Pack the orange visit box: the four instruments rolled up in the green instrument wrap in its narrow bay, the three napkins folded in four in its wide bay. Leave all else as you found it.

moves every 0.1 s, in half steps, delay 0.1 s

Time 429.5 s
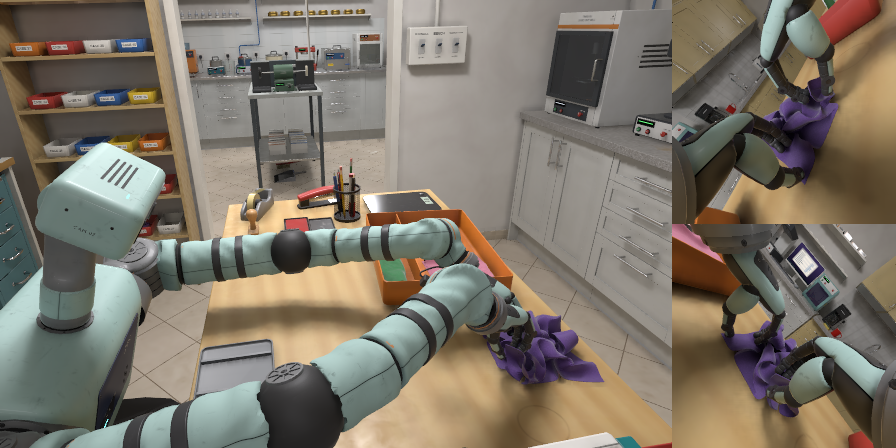C525 R568624398518598507590481538018t513524605i518555605m503554605e487585332 L571630419518598490413521545032t513483604i518438605m504438605e473603452

Ri500496500m500495500
Rt500506500i500496500m500495500
Rt500506500i500495500m500495500
Rt500506500m500495500
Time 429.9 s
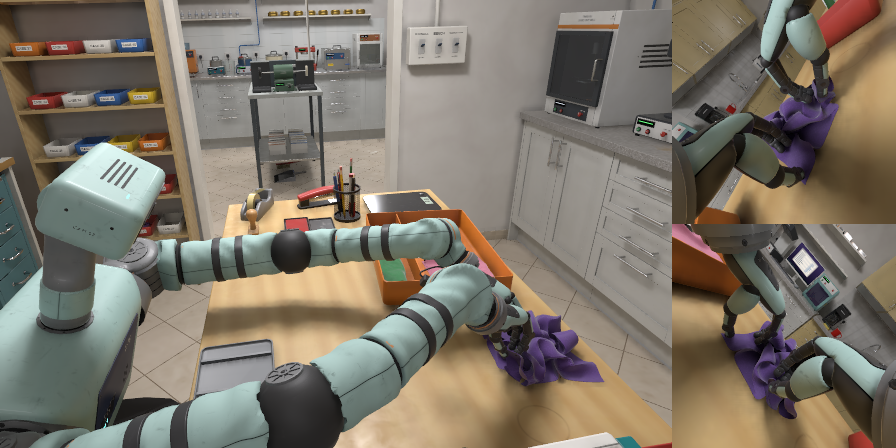C525 R568624398518598507590481539006t513531605i518550605m503549605e487585332 L571629419518598490413521545032t513483605i518438605m504438605e473603452

Rt500506500i500495500m500494500
Rt500506499i500495500m500494500
Rt500507499i500494499m500493499
Rt500504499i500492499 Lt501503500
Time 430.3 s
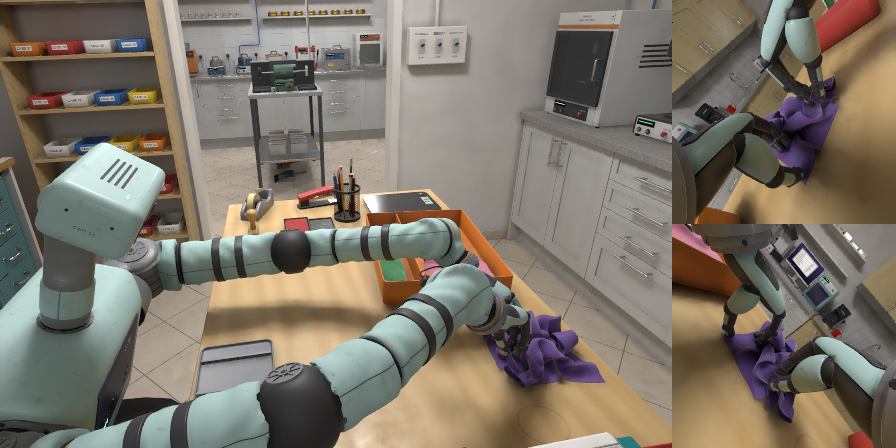C525 R568624398518598507590481539000t513534606i518547606m503544607e487585332 L571629419518598490413521545032t513483605i518438605m504438605e473603452

Ri500492498
Rt500510498i499496499
Rt500515496i499494498m501495498
Rt500520494i499491497m501493497
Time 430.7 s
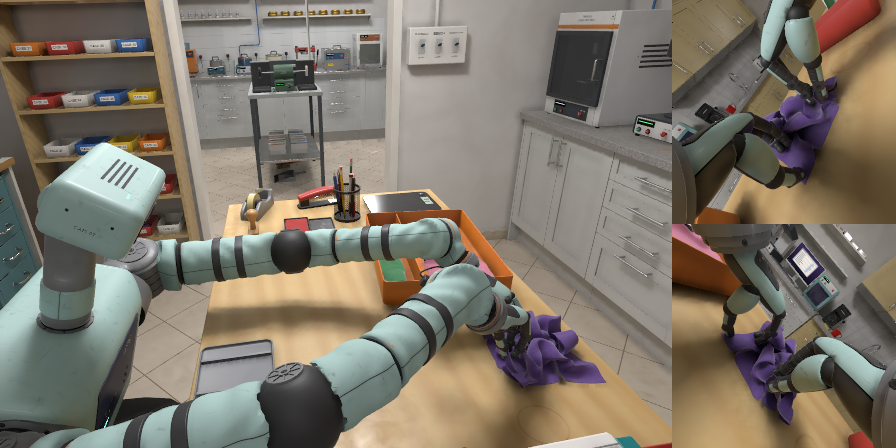C525 R568624398518598507590481539000t513532606i518544606m503542607e487585332 L571629419518598490413521545032t513483604i518438605m504438605e473603452

Rt501521493i499491496
Rm501492496
Lt500503500
hold
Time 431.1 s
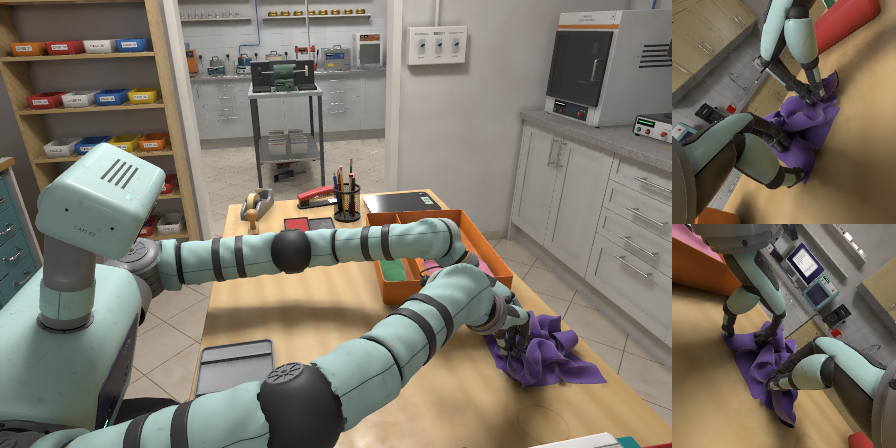C525 R568624398518598507590481539000t514534606i518545606m504541607e487585332 L571629419518598490413521545032t513483604i518438605m504438605e473603452

hold
hold
hold
Lt501503501
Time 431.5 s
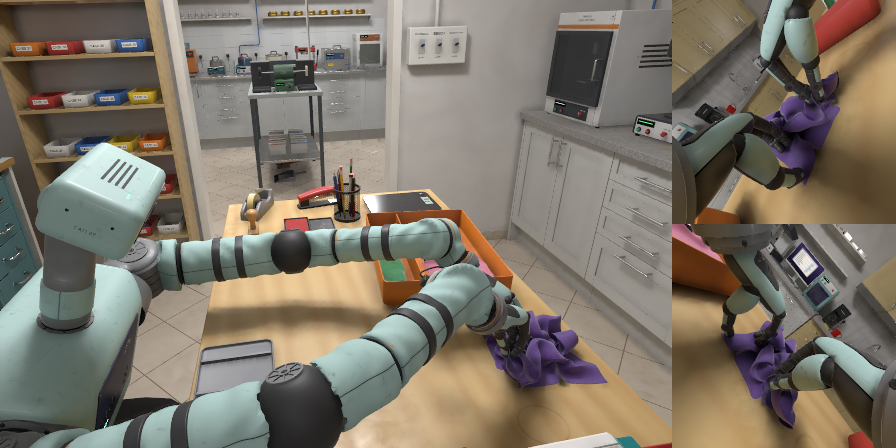C525 R568624398518598507590481539000t514534606i518545606m504541607e487585332 L571629419519598490413521545033t513483605i518438605m504438605e473603452

hold
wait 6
Lt500504500
hold
hold
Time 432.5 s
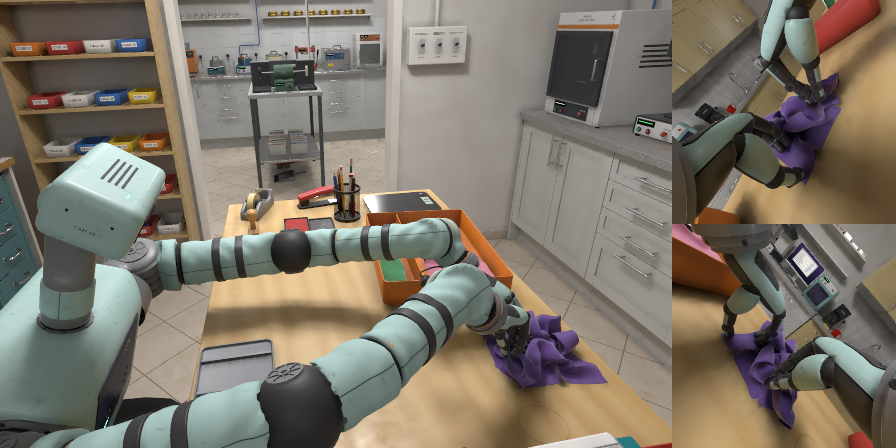C525 R568624398518598507590481539000t514534606i518545606m504541607e487585332 L571629419518598490413521545033t513483605i518438605m504438605e473603452

hold
hold
Lt500503501
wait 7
Lt500503500
hold
hold
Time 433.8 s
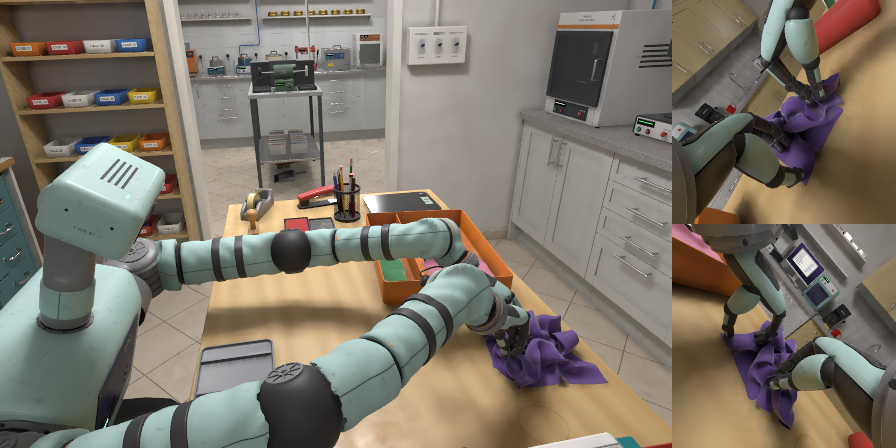C525 R568624398518598507590481539000t514535606i518545606m504541607e487585332 L571629419518598490413521545033t513484605i518438605m504438605e473603452

hold
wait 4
R496496498 L494502499
R494492499
R490490492499502503500 L487502499501500502500
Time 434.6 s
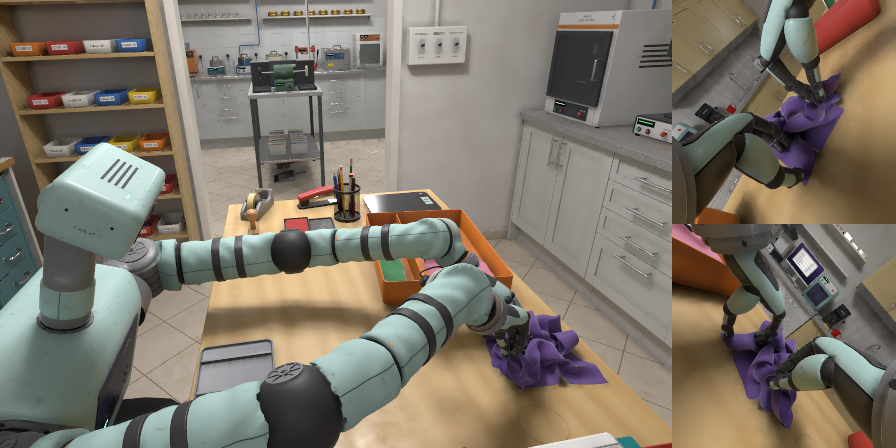C525 R568624398518598507590481539000t514535606i518545606m504541607e487585332 L571629419518598490413521545033t512484605i518438605m504438605e473603452

R484490486499504503500 L478504500502500503500t501503500
R478490481499504503500 L471504502502500503500
R473490477499504503500 L465502501
R472492475498506504500 L463502502502500503500
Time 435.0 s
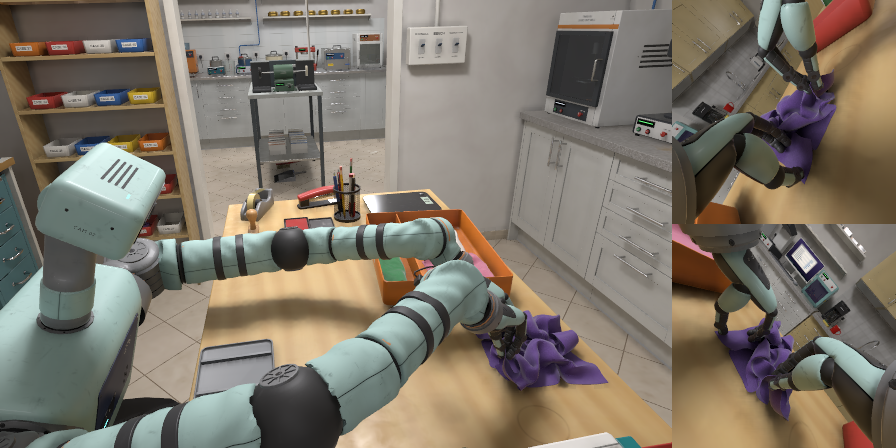C525 R565622395516598507592482536000t514535606i518545606m504541607e487582328 L567630419517598492413519545031t512482604i518438605m504438605e472604456

R473494477 L465502501
R474494478499504503500 L468502502500500504500t501505500e492500524
R476496477498506504500 L471502502502500506500
R477496479499506506500 L472502501
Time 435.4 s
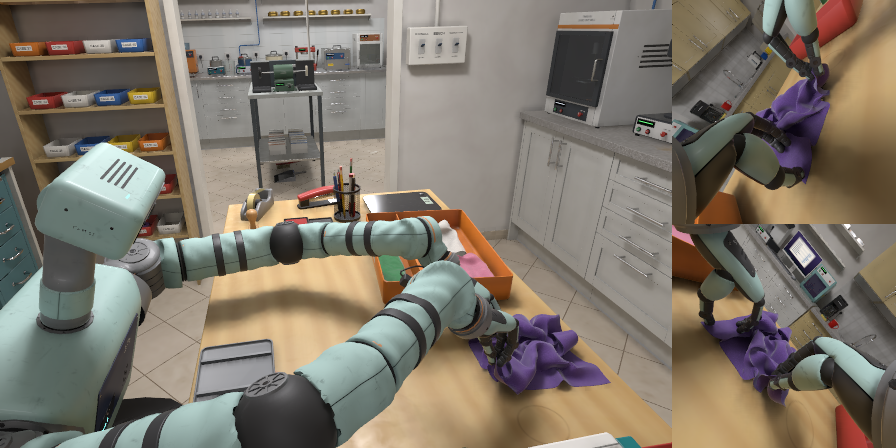C525 R560621390515599505593484533000t514535606i518545606m504541607e486578321 L561630420514599493412516545032t513483604i518438605m504438605e470605464

R477496479499504506500 L474502500500502504500t500504501
R477496479498504504500 L474502500502502506500
R480496480498506504500 L474502500
R484496482 L478502502502500503500
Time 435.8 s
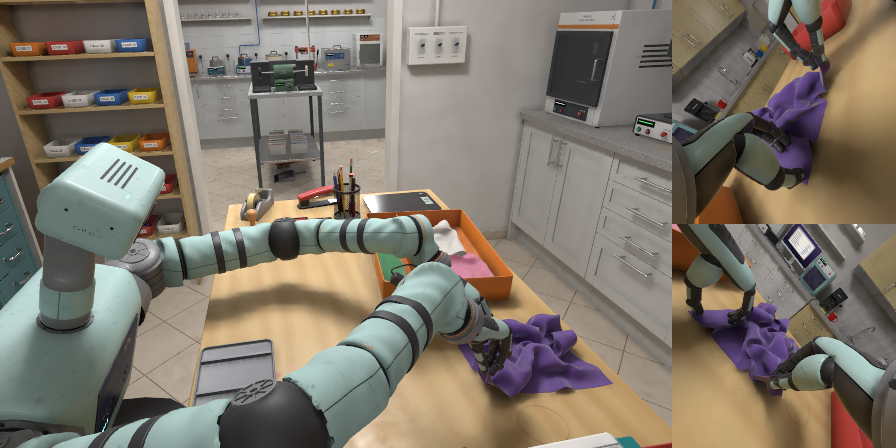C525 R555621386512599504595487529000t514535606i518545606m504541607e484575316 L556630420511599494412512546033t513484604i518438605m504438605e468604468

R487496487499502503500 L484502501
L490502499
R496498498
hold
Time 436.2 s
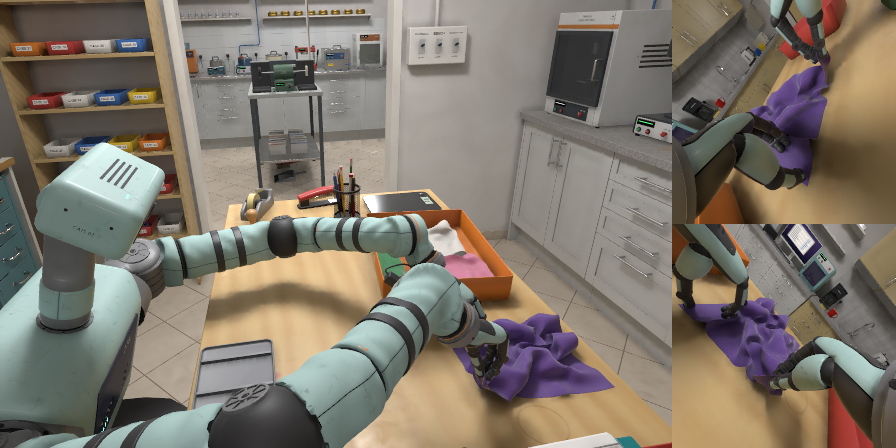C525 R553621383511599503595489528000t514535606i518545606m504541607e483574314 L553630420510599495412511546034t513485604i518438605m504438605e467604471

Lt501502501
hold
hold
R498498501
hold
R498496501
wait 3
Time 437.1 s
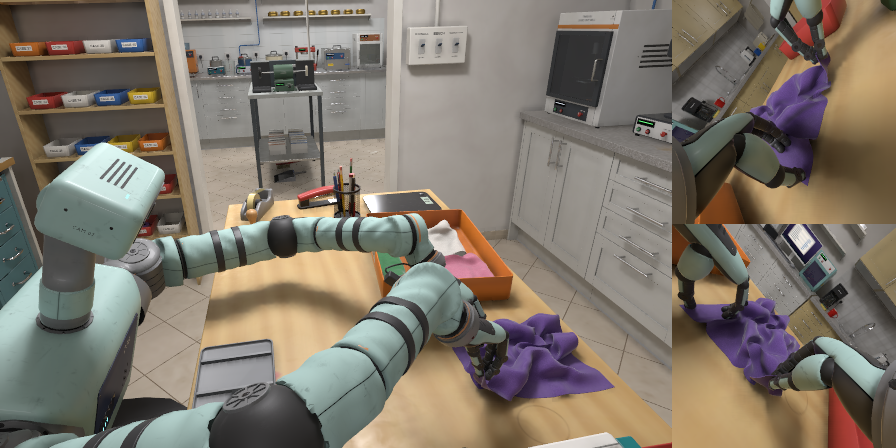C525 R553621383510599503595489528000t514535606i518545606m504541607e484574314 L553630420509599495412511546033t513484605i518438605m504438605e467604471

Lt501502500
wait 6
Lt500501500
hold
hold
hold
Lt501501500
hold
L499502498
L507502496
